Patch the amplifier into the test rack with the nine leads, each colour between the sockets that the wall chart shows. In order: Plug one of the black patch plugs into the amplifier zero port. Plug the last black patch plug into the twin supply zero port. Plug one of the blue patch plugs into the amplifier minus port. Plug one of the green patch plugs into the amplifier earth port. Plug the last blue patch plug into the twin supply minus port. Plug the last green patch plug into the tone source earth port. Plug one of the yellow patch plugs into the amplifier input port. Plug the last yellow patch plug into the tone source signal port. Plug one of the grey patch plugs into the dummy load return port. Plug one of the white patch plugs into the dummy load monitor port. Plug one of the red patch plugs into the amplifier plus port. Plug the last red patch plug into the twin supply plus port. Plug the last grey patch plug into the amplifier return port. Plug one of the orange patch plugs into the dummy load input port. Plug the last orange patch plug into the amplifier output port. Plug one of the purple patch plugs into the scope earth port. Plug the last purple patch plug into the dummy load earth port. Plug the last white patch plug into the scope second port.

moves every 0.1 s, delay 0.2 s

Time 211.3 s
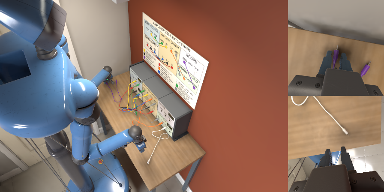C548 R494793399512599507551500414026e413752370 L410823585479592533585500553024e392752494

L500500499
L500500499500500500476
hold
hold
hold
hold
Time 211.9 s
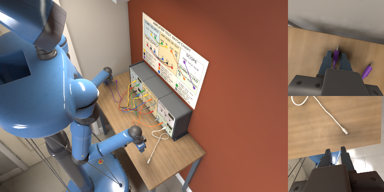C548 R494793399512599507551500414026e413752370 L410826585479592533585500553024e392752494

hold
hold
hold
L500488500
L500475498500502499500
L502467491498510499500
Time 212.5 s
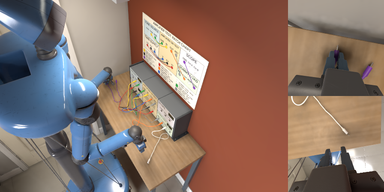C548 R494793399512599507551500414026e413752370 L410826585479592533585500553011e392752494

L504465484496517499500
L506465480495522498500
L506467477495524498500
L507471475494526499500
L509477472494527500500
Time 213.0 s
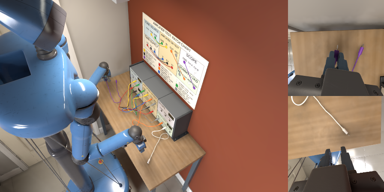C548 R494793399512599507551500414026e413752370 L412809579489594532595500532011e388754486

L511484470495528500500
L512489468495529500500
L513494466495529501500
L513499465495528501500
L513500466496528501500
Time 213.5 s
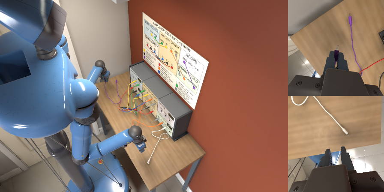C548 R494793399512599507551500414026e413752370 L418797561506597523597500475011e385756476

L513500466497528502500
L513501465497528503500
L513501465497528502500
L513501465497527502500
L514502463498526502500
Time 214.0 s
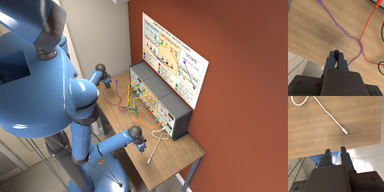C548 R494793399512599507551500414026e413752370 L424797544511598513574501433011e380756467

L515504462499526501500
L516505461499525500500
L517506460499524499500
L517507459500523499500
L517508458500523498500
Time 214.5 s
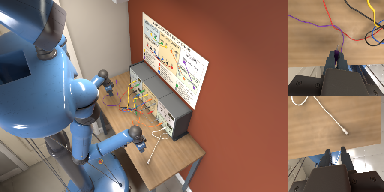C548 R494793399512599507551500414026e413752370 L433799521513599504528500404011e374755461

L518508458499522498500
L520507457499521498500
L522506456499519497500
L525503454499516496500
L529501452499512496500
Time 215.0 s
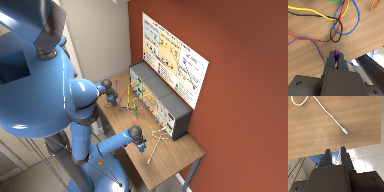C548 R494793399512599507551500414026e413752370 L443804498516599498486500401011e365753460

L532498451498507495500
L535495451497502495500
L538493454497498494500
L540490457498495494500
L542485464498491495500
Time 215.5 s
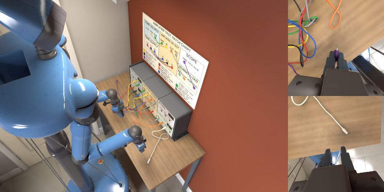C548 R494793399512599507551500414026e413752370 L459803471523597493471500404011e365754469

L545481471498488495500
L545478482499484495500
L544476491499481495500
L543474496499480496500
L542474499500479497500
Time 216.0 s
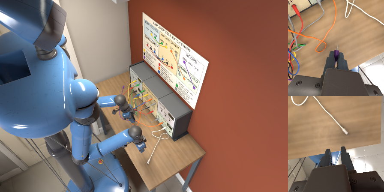C548 R494793399512599507551500414026e413752370 L480795456532595497488500401011e384756470

L540476501501479497500
L538480503501479497500
L533486507500479498500
L529493512500480499500
L528501515500484500500
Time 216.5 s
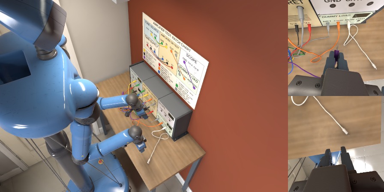C548 R494793399512599507551500414026e413752370 L504781455537592512532500405011e406752465

L527507516500488500500
L524509515500493500500
L519508513
L510504507
hold
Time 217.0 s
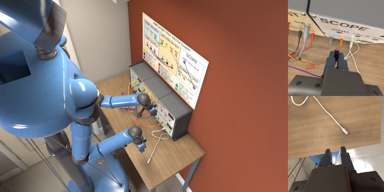C548 R494793399512599507551500414026e413752370 L519784463532592520553500415011e422746464

hold
hold
hold
hold
hold
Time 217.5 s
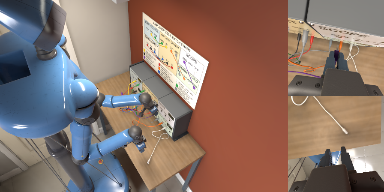C548 R494793399512599507551500414026e413752370 L520784464533592520553500415011e424746464

hold
hold
hold
hold
L504500503501500499500
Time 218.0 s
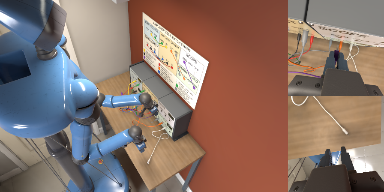C548 R494793399512599507551500414026e413752370 L520784464533592520552500415011e423746464

L507500506
L508500507
L509500506
L510499505
L509499506
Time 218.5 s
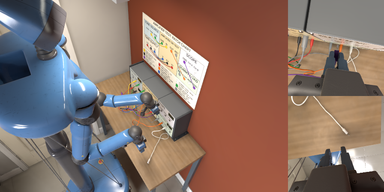C548 R494793399512599507551500414026e413752370 L523785467533592521552500415011e425745465

L510499507
L512500508
L515500510
L518500512501500498500
L516500510
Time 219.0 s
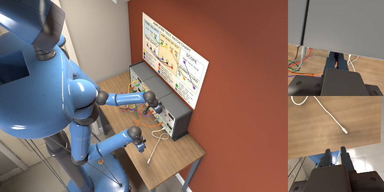C548 R494792399513599507551500414026e413752370 L526784468532593520552500415011e430742465

L514499509
L507499504
L500499500
L499499499
L499499500
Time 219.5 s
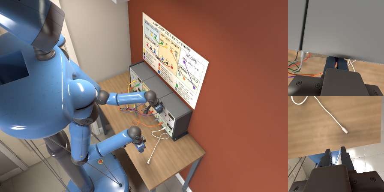C548 R494793399512599507551500414026e413752370 L528785469532593520552501415011e431741466

hold
hold
L500499500501500499512
hold
hold
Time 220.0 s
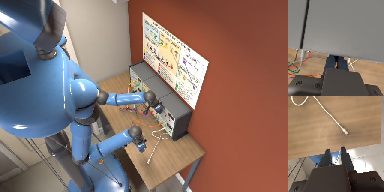C548 R494793399512599507551500414026e413752370 L528785469533592521552500415011e429742466

hold
hold
hold
L500500500500500500503
hold
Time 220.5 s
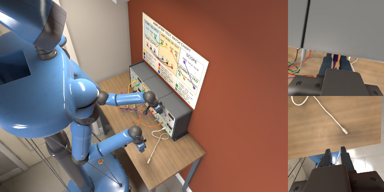C548 R494793399512599507551500414026e413752370 L527784469534592521552500415023e429743465

L499498500
L496490498
L491480495
L480471495499499501500
L469469497498498502504
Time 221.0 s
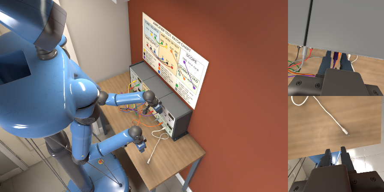C548 R494793399512599507551500414026e413752370 L526781468534592521552500415026e429743465

L457482502498497504500
L448498509497496506500
L445507514496495507500
L446510517496493506500
L449510520496490505500
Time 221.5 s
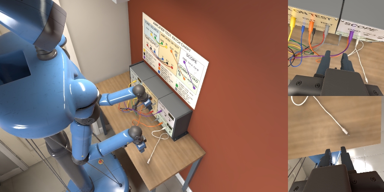C548 R494793399512599507551500414026e413752370 L508772469529594519555500417030e418748466

L453509524496487505500
L459507528496484503500
L464506531496481500500
L468505533497479499500
L471505533497479499500
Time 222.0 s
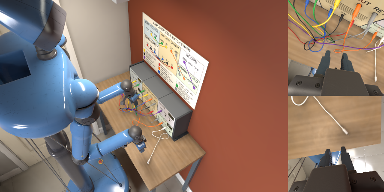C548 R494793399512599507551500414026e413752370 L482777481518597516571498430030e400754471

L471505533497479499500
L471505533497479499500
L472505532496479500500
L473507532496479501500
L474513533495479502500
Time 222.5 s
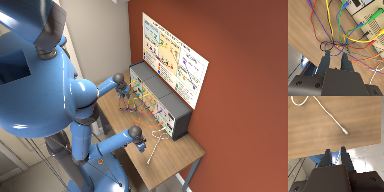C548 R494793399512599507551500414026e413752370 L465779499514598515593492464030e387756472

L476520533494480504500
L481526533493481506500
L485531532493483506500
L489535531494485504500
L492537528496487501500
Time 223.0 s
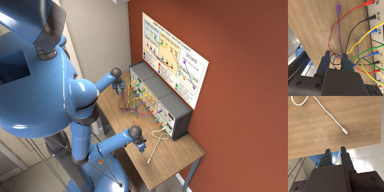C548 R494793399512599507551500414026e413752370 L451790519502600506600498506030e386756473

L497537520499491500500
L502534512500494500500
L505529505
L505522502500499499500
L504511501
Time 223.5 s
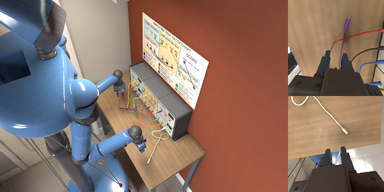C548 R494793399512599507551500414026e413752370 L449810531499600500597501525030e390755477

L502503500501500500500
hold
hold
L504508501500498500488
L508517503500496499500
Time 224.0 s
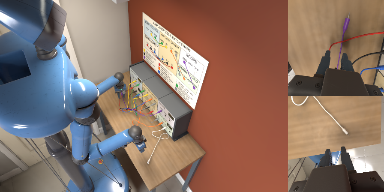C548 R494793399512599507551500414026e413752370 L451815531499600500597500525030e391755478

L509521503500496499500
L508522502499497500500
L505519501500498500500
L501514500
L499508500
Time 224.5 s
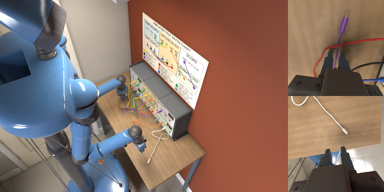C548 R494793399512599507551500414026e413752370 L454824532500600500595500531018e394754481

L500502500
hold
L500500500500500500482
hold
hold
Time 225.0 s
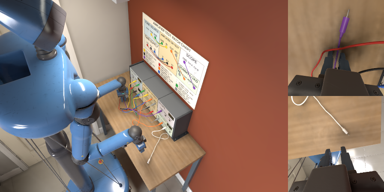C548 R494793399512599507551500414026e413752370 L454827532500600500595500531018e395754481

hold
hold
hold
L501491493
L502481485500501499500
L500473482501504499500
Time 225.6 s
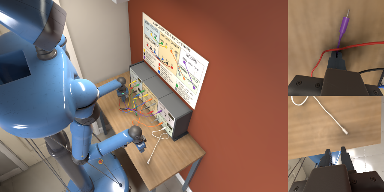C548 R494793399512599507551500414026e413752370 L454827532500600500595500531003e395754481

L498468482502506499500
L496465483503507499500
L494464484503509498500
L494465484503510498500
L495466483503511498500
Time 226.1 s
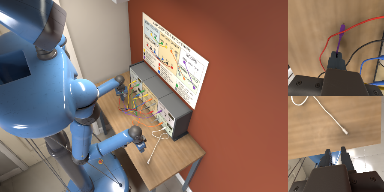C548 R494793399512599507551500414026e413752370 L454812523502600503597497523003e388756474

L497468481503513497500
L499471479503516497500
L501476478503519497500
L503481477502520498500
L505486476501522498500
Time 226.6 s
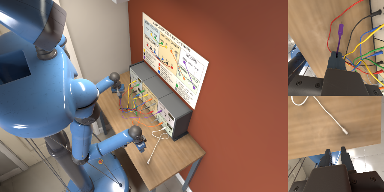C548 R494793399512599507551500414026e413752370 L452796514508599508600491503003e380756469

L506489475501523497500
L506490475501523497500
L506490475501523497500
L506491474500523498500
L507492474500523498500
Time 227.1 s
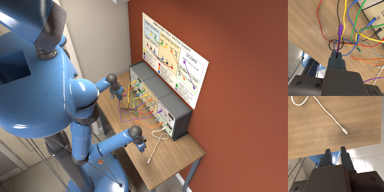C548 R494793399512599507551500414026e413752370 L454786500517598506590487458003e374755467

L509495473500523498500
L510497473500523499500
L511501472499523500500
L511504471499523500500
L512507472500522501500
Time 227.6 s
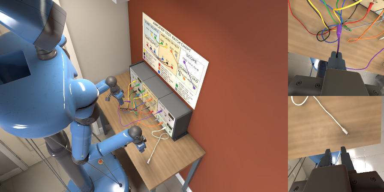C548 R494793399512599507551500414026e413752370 L458783485522598498563485424003e374755468

L513510472501521502500
L515513472501520502500
L515514472501520502500
L515514472501520502500
L515514473501519502500
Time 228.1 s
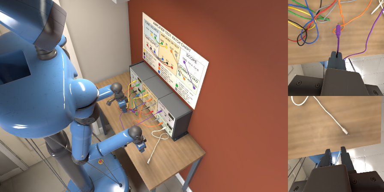C548 R494793399512599507551500414026e413752370 L464787471517598492530487406003e380756470

L514515473501518502500
L514517472501518502500
L515519472501517501500
L515520473501515501500
L514522473501513500500
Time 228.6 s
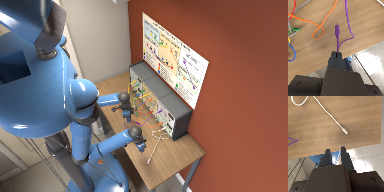C548 R494793399512599507551500414026e413752370 L473796454509599489491490401003e391755469

L514524473500511500500
L513526473500510500500
L511528475499509499500
L505530483499507499500
L498531491500504500500
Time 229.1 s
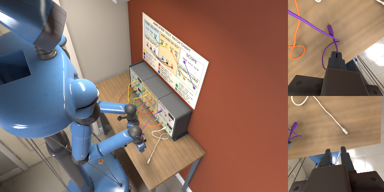C548 R494793399512599507551500414026e413752370 L481810439504599489468491406003e401754465

L494528497500502500500
L493522500500501499523
L495512501
L498503501
hold
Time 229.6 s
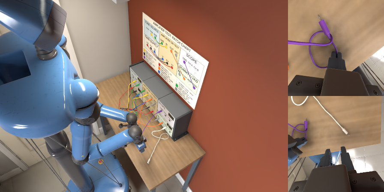C548 R494793399512599507551500414026e413752370 L480825434504599489460491409003e403753464

hold
hold
L499498500
L499489501
L498479503
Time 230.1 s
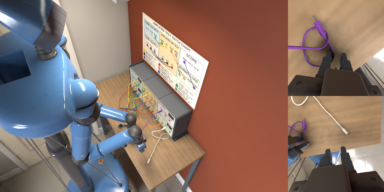C548 R494793399512599507551500414026e413752370 L480826434505599489460491409026e402753464

L497469505
L497465505
L498469504
L498478503
L499488501
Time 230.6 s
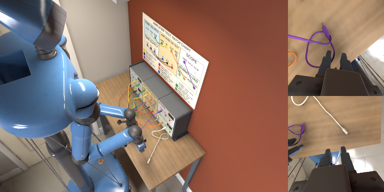C548 R494793399512599507551500414026e413752370 L479813436505599489460492409026e399754465

hold
hold
hold
hold
hold
